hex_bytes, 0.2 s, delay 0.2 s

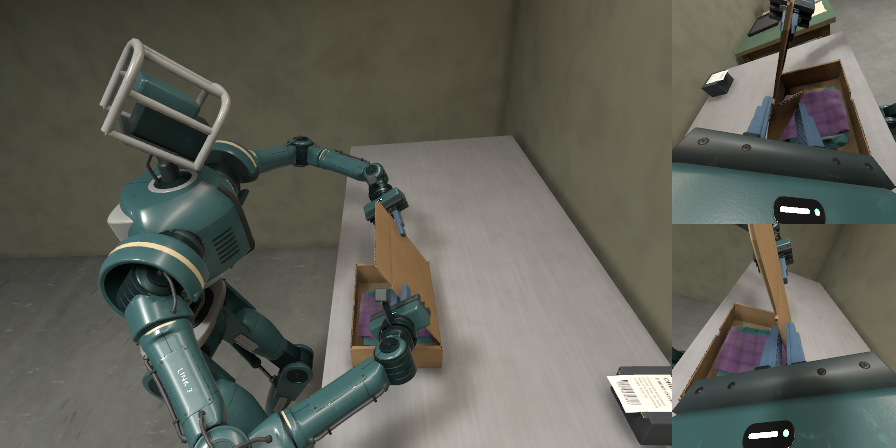R 73 628 648, 18 19 97, 85 -53 -6, 8. L 82 635 863, 14 36 -92, -84 53 8, 33. Base. Camera 828, -6 56 83, 99 11 0

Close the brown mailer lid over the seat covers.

7DB6B880B7858085F0F657D795081E8DD7F59ECB47800800800
